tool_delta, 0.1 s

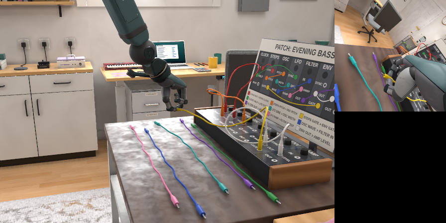R 32 297 1018, 14 99 -6, 73 -6 68, 0, tips 17 37 106, 22 55 108, 6 45 63. Camera 1188, 0 28 96, 100 1 0

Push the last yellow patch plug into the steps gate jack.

R496482470494489488501t502511494i499488492m500500500
